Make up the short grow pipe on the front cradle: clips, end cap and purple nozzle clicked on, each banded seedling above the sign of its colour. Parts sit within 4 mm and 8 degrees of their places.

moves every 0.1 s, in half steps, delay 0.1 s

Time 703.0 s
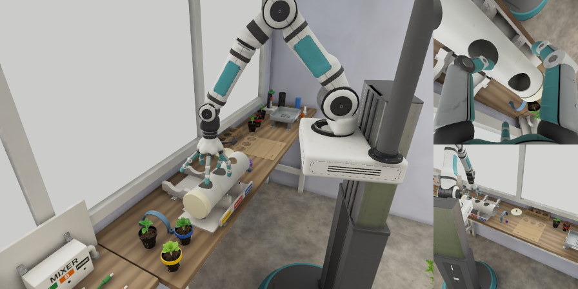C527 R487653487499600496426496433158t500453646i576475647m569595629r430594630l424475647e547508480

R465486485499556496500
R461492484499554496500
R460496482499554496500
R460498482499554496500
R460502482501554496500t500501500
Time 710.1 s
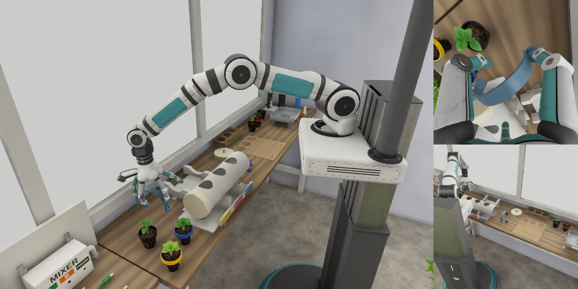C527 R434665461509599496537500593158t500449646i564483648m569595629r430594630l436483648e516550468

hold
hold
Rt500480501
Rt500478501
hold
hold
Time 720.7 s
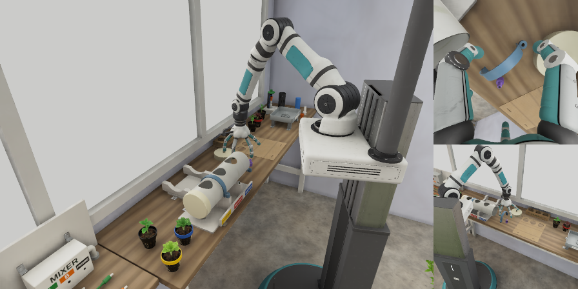C527 R526677572500600500551500586158t500429647i578475646m569595629r430594630l422475646e557527530

R501548498
R503564497
R502566499502502501500
R502552499
R501532498
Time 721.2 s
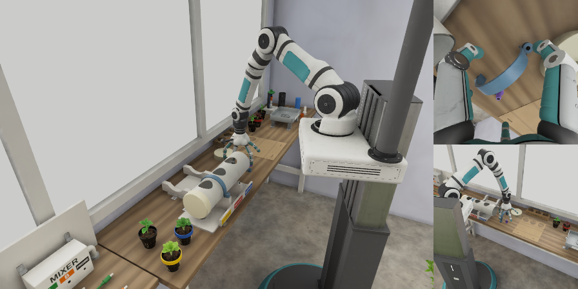C527 R526691572500600500552500586158t500429647i578475646m569595629r430594630l422475646e553538536

R502514499
R502504499
hold
hold
Ri484505502l518506502
Ri475508503l525508503
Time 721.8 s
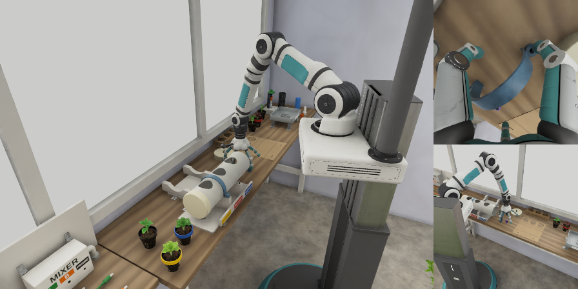C527 R526694572500600500552500586158t500429647i578475646m569595629r430594630l422475646e553540536

Ri477507502l523507502
Ri479506500l522506499
Ri473506499l527506499
Ri473505499
Rt500499500l526503499
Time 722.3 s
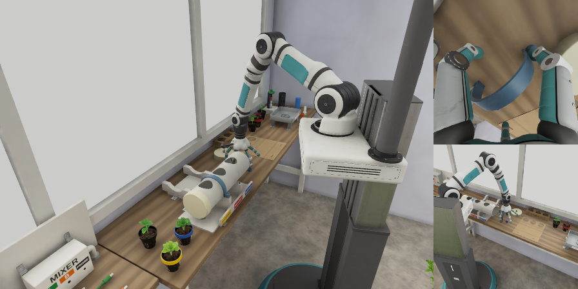C527 R526694572500600500552500586158t500429647i566482648m569595629r430594630l436483648e553540536

Ri473503499
Rt500498500
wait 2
R501474498
R501448498
R501420498
R502404494
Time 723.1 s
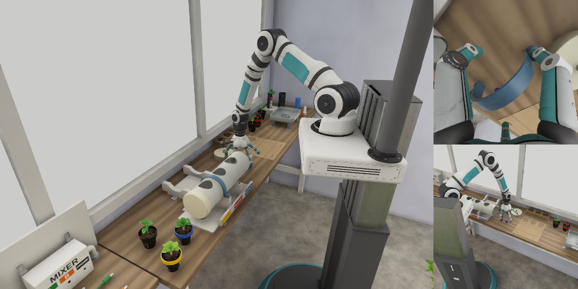C527 R526687572500600500552500586158t500427647i566482648m569595629r430594630l436483648e555532533

R500392492
R498390487
R493394475
R488398463
R484408447
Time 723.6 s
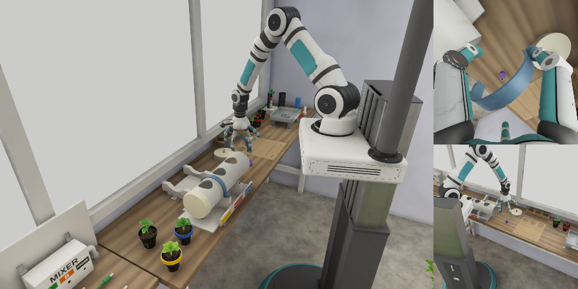C527 R525659568500600501552499586158t500427647i566482648m569595629r430594630l436483648e563512518

R479420431
R473440415
R470456405
R469474401
R468486399
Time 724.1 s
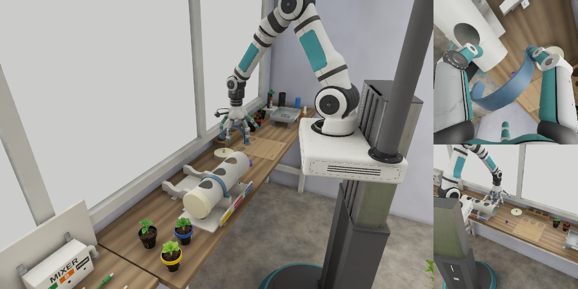C527 R518642550500600501552499585158t500427647i566482648m569595629r430594630l436483648e567503503

R468502399
R467514400
R470532405
R475550417
R484564447
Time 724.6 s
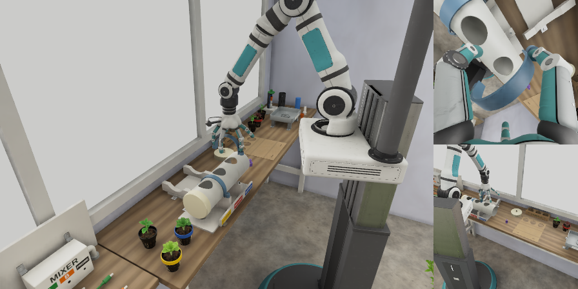C527 R508646520500600501552499585158t500427647i566482648m569595629r430594630l436483648e561502492

R496570478
R501564496
R502552501
R504538501
R504528501
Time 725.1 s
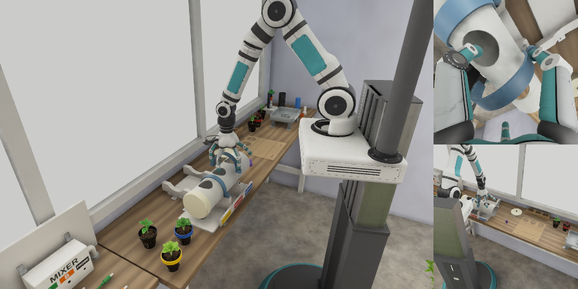C527 R507661515500600500552499585158t500427647i566482648m569595629r430594630l436483648e550509495

R501518502
R502514501
R502510501
R502506501
R502502501
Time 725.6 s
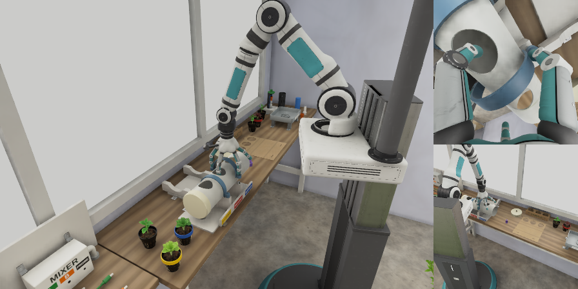C527 R507667515500600500552500586158t500427647i566482648m569595629r430594630l436483648e546513497

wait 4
R504498501
hold
hold
hold
R503510503498500501500
R503520505495498503500
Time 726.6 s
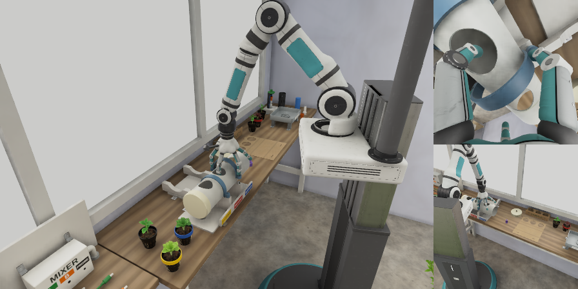C527 R507668516500600500552500586158t500427647i566482648m569595629r430594630l436483648e546513497

R503522505
R501516502
R502512501
R502510499
R502506499
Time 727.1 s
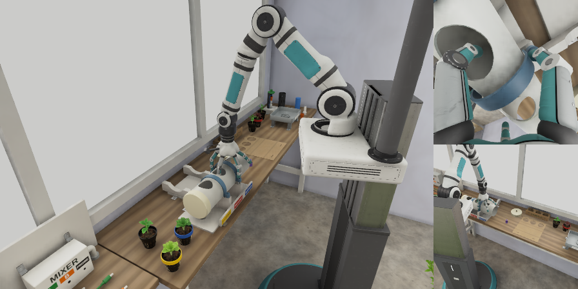C527 R507673516499600498551502586158t500427647i566482648m569595629r430594630l436482648e543517500

hold
hold
R502506501
R502514501
R502518501
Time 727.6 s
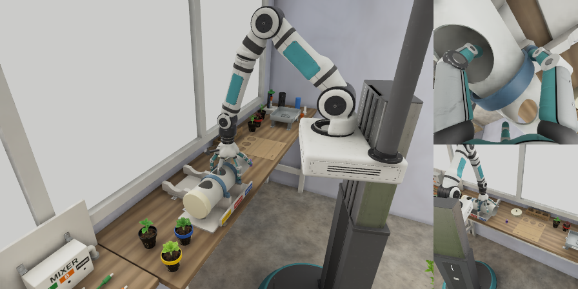C527 R507675516499600498551502586158t500427647i566482648m569595629r430594630l436482648e542518501

R504520501
R504526501
R504528501
R504518499
R504506499
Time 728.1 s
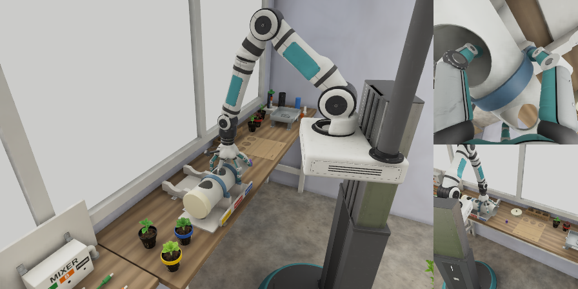C527 R506676516498600497551504586158t500427647i564482648m569595629r430594630l434482648e542519501

R504498499
R506492500
R506492500
R504492501
hold
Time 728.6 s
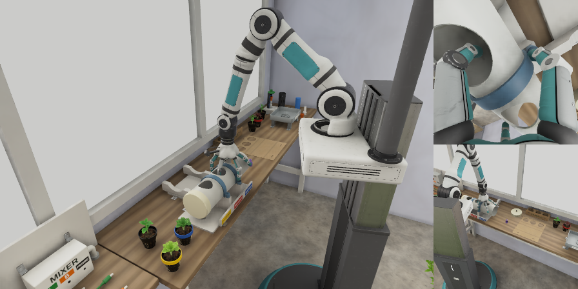C527 R507675516499600498551502586158t500427647i566482648m569595629r430594630l436482649e542518500

hold
Ri505498501l493497501
Ri512496500l486496499
Ri514495498l483495497
Ri515495497l484495497
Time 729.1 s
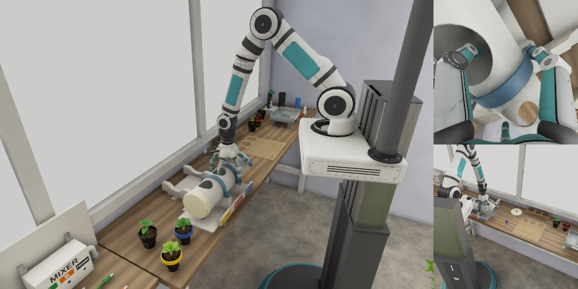C527 R507674516499600498551502586158t500427647i570480649m569595629r430594630l431480649e543517500

Ri505497498l495497498
Ri499498499l502498500
hold
Rt500501500
Rt500502500
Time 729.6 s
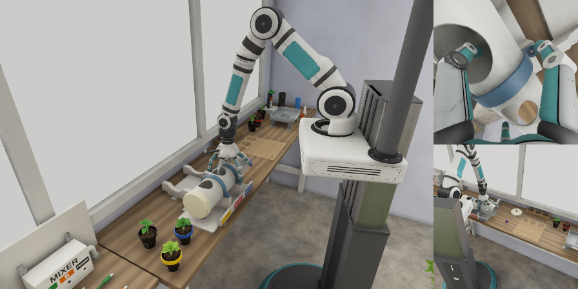C527 R507674516499600498551502586158t500429647i578475647m569595629r430594630l422475647e543517500

Rl501500500
Rt500502500
hold
R502496501
R502474501
R502448501
R502426499
R507418496
R530424484
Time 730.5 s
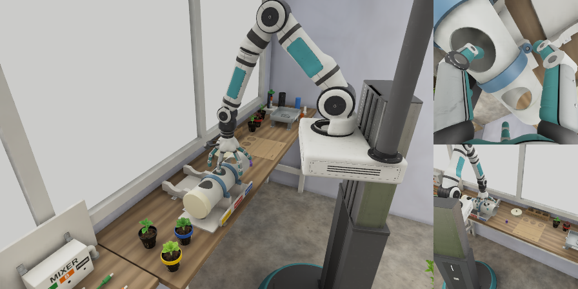C527 R507662516499600498551502586158t500429647i578475647m569595629r430594630l422475647e552508496

R555440468
R568462460
R568480462
R552494472
R532500482
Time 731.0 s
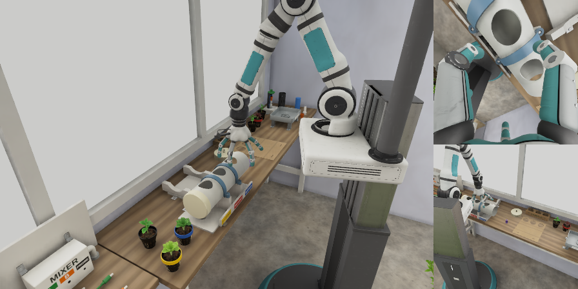C527 R522651507499600499551502586158t500429647i578475647m569595629r430594630l422475647e567498488

R514502494
hold
R502500501
hold
Rt500502500i491503500m499499501r501500500l508503500
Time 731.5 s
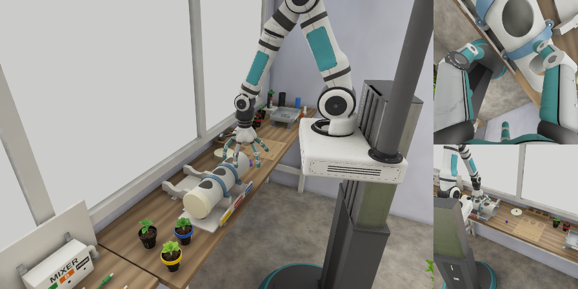C527 R524651506499600498551502586158t500429647i578475647m569595629r430594630l422475647e567498488

Rt500526500i474508503m492490509r508490509l525508503
Rt500541500i473508503m487482515r514482515l527509503
Rt500537499i480506503m485479515r515479515l521507503
Rt500534495i482506501m484478512r516478512l519506501
Rt500520496i482506500m484478509r516478509l519506500
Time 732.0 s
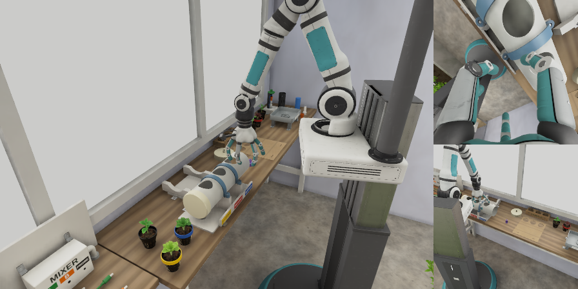C527 R524651506499600498551502586123t500473646i549484650m554574645r446573646l452484651e567498488

Rt500511499i482506500m483477507r517477507l519506499
Rt500501502i482506498m483477504r517477504l519506498
Rt500498503i482506497m483477501r517477501l519506496
Ri485505497m483477499r517477499
Rm485480497r515479497
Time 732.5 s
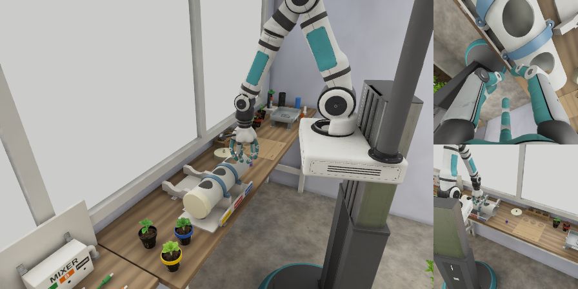C527 R524651506499600498551502586066t500482646i525492649m531543652r469542652l477492648e567498488

Rm487482497r513482497
Ri498501499m488483496r512483496
Rm491487497r509488497
B502495500
B506485500
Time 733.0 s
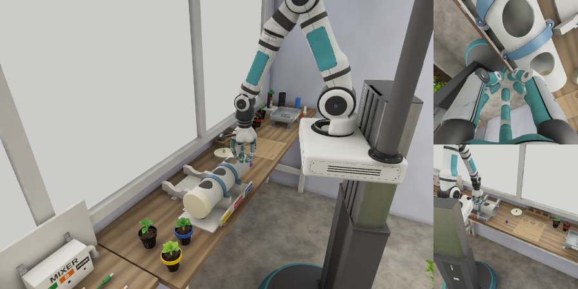C527 R524651506499600498551502586023t500482647i517495647m512516647r488516647l482494647e567498488

B511474500
B516465500
B520456500
B522449500
B524444500
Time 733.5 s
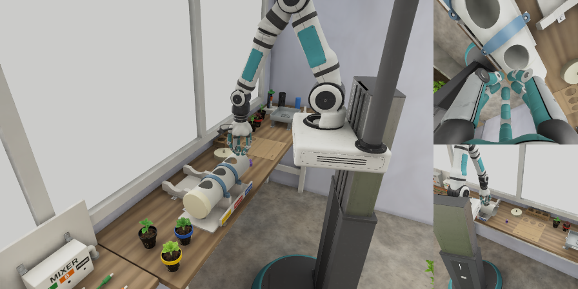C527 R520651528499600498551502586021t500482647i517495647m511515647r489515647l482494647e563498510

B525441500
B526439500
B526439500
B526441500
B524445500
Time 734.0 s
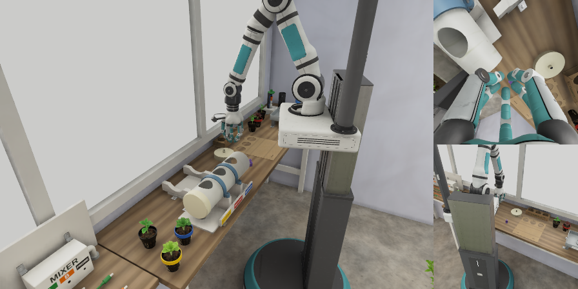C527 R514651560499600498551502586021t500482647i517495647m511515647r489515647l482494647e558498538

B521451500
B518459500
B514468500
B510477500
B506487500
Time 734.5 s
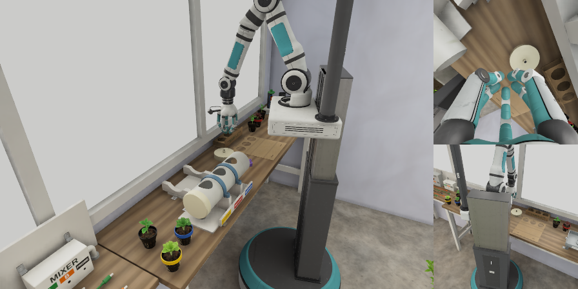C527 R510651586499600498551502586021t500482647i517495647m511515647r489515647l482494647e553498567

hold
hold
hold
hold
hold
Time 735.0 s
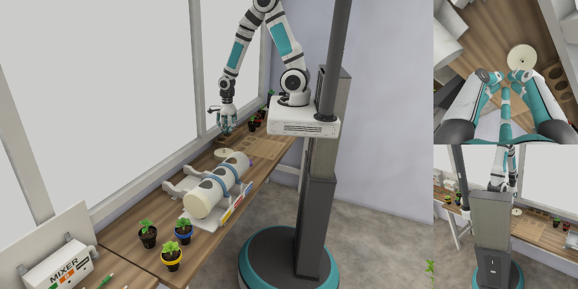C527 R509651586499600498551502586021t500482647i517495647m511515647r489515647l482494647e552498568

R496508522
R491520539502500499500
R486548548505500497500
R486572548507500496500
R487590542507502496500
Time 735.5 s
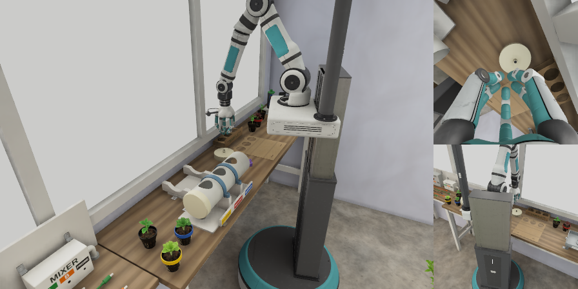C527 R507659594501600500551499586021t500482647i517495647m511515647r489515647l482494647e546502573

R490594533507500498500
R496586522507500498500
R500572513
R502550507
R503530503502500501500
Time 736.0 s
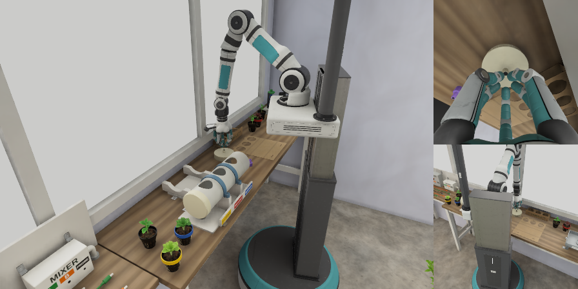C527 R505683601504600505551494585021t500482647i517495647m511515647r489515647l482494647e526522585

R502512501
hold
hold
hold
R502516501t500499500i501499500m500501500l499500500
R502530501
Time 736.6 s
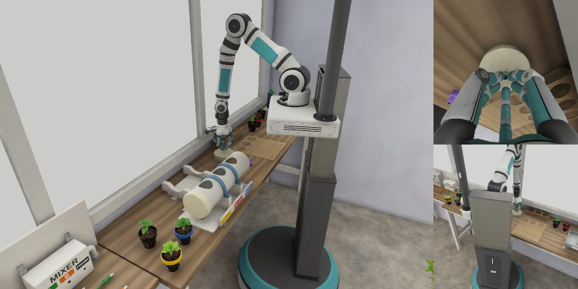C527 R505685601503600506552493585021t500482647i517495647m511515647r489515647l482494647e524524586

R504532501
R504522501
R502510499
Rt500499500
R502502501
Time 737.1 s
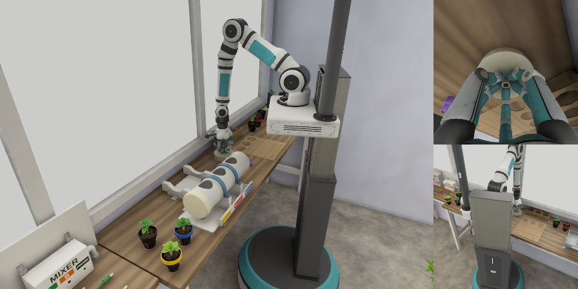C527 R505691601503600506552493585021t500482646i518494647m511516647r489515647l481494647e521528587

Rt500497501
Rt500500501i499501500m499498500r502498500l502500500
Rt500503501i496502500m497495500r503495500l505501500
Rr504495500
Rt500504500i495501500m497495499r501498499l505501500
Rt500504500i495501500m500499499l505502500
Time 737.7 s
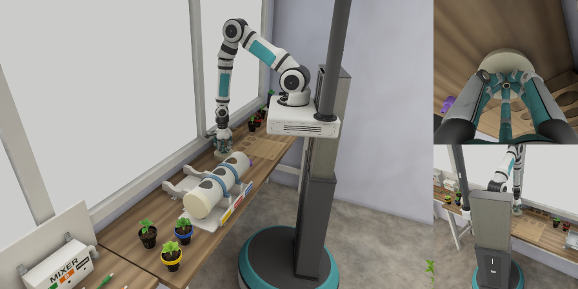C527 R505691601503600506552493585016t500485647i515495647m510513648r491513648l485495647e521528588

Rt500515491i479507486m485480484r515479483l521507486
Rt500528478i463512465m475466463r526464462l537512465
Rt500531472i459513455m472462453r528461453l541513455
Rt500528476i462513461m473465458r527464458l537513461
Rt500527477i463513462m473466459l536513462
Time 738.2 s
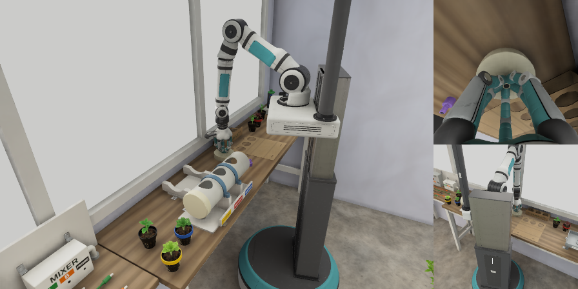C527 R505691601503600506552493585009t500490645i511496645m509510646r492511646l489496645e521529588

Rt500528476i462513460m473465457r527464457l537514460
Rt500529475i461513458m472465455r528463454l538514458
Rt500530474i461514457m472464453r528463453l539514457
R502494501i461514456m471464452r528463452l539514456
R502478501
R504460501
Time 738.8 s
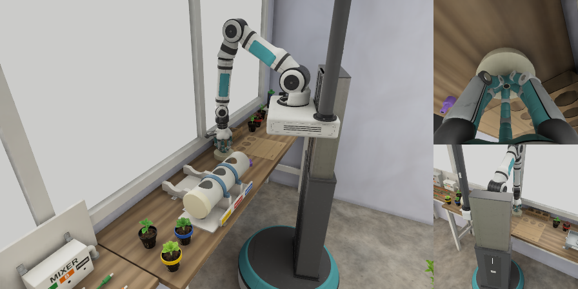C527 R505690601504600506551493585009t500490644i511496645m509510646r492511646l489496645e521528587

R504456501495500503500r529462451
R504460501490500505500t500530473i460514455m471463451r529462450l540514455
R504464501487500509500
R504464501487500509500
R507464498483500509500m471463449r529462449
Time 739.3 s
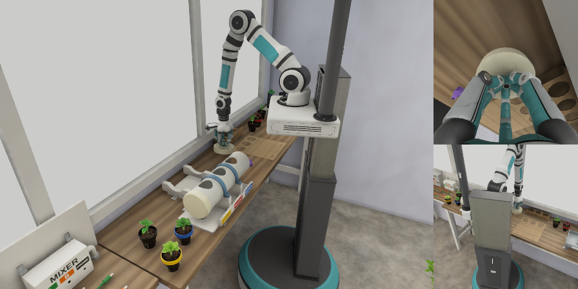C527 R505679601498600498552503586009t500490644i511496645m509510646r492511646l489496645e531518587

R509462497480500511500
R512460493477500514500i460514454l540515454
R523460486470500518500
R529460481464498523500
R539466474459498525500m470463448r530461447l540514453
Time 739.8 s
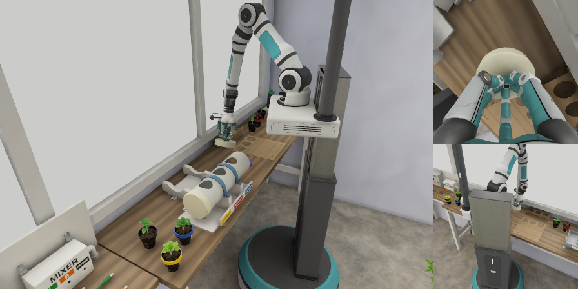C527 R510668597484595473549531581009t500490644i511496645m509510646r492511646l489496645e543512592

R551476463454500528500
R557488456450500529500
R558498453449498531500
R557508448451500531500i460515453m470463447l540515453
R556514446452500529500
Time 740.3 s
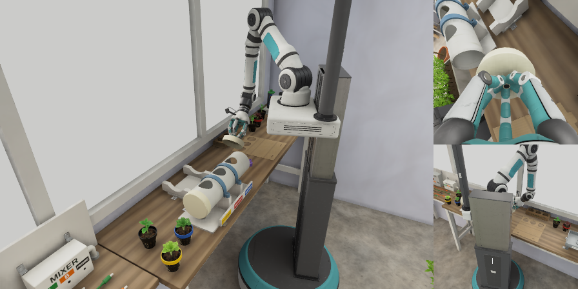C527 R522665586463571439536571561009t500490644i511496645m509511646r492511646l489496645e552518608

R553522443452498527500
R549528440454498528500
R539534439457500527500
R528538440460500523500
R515540444465500519500
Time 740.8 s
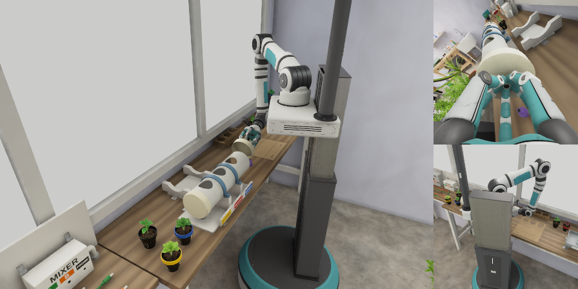C527 R534672569450524417512597520009t500490644i511497645m509511646r492511646l489496645e561557635

R500536450473500515500t500530473m470462446r530461446
R490526457485498510500
R485512466494498505500
R487502473
R491498481
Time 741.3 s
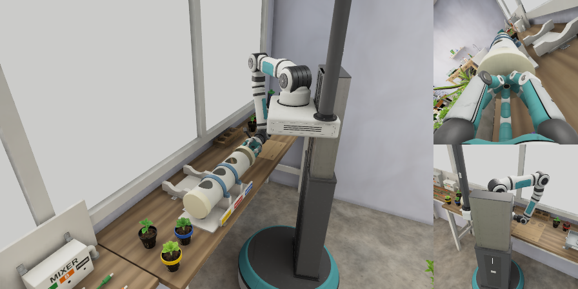C527 R532677558449508414504600507009t500490644i511497645m509511646r492511646l489496645e555574636

R494498486
R497498491
R498498493
hold
hold
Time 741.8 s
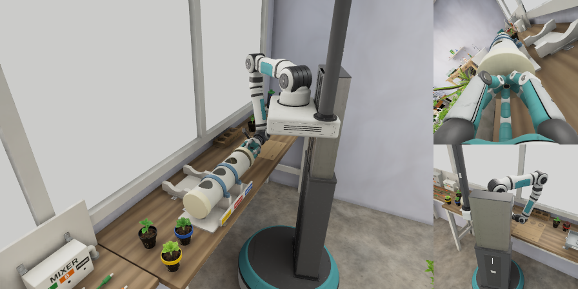C527 R531677556449508414504600507009t500490644i511497645m509511646r492511646l489496645e552574635

hold
Rt500530474m469462445r530461445
hold
R501500498
Rm470463446
hold
R501498498
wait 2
R497498491500502500500
R493498481501502498500
R492498479502500499500
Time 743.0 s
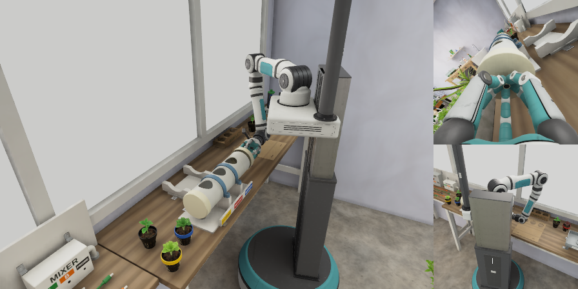C527 R530677555448508415504600507009t500490644i511497645m509511646r492511646l489496645e551574634

R491498483t500529475i460515454m469463445l540514454
R495498490
hold
hold
R497500491
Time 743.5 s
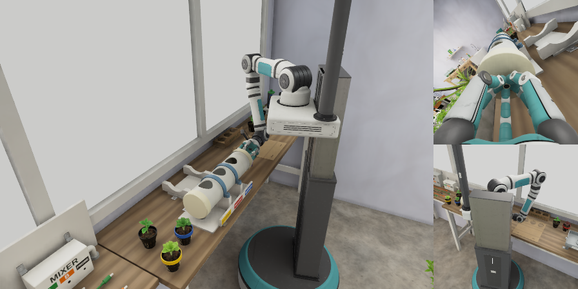C527 R528677552449509415505600508009t500490644i511497645m509511646r492511646l489496645e547574633

R492500483
R490500478
R490500478
R489502480
R489502480r531462444l540515454
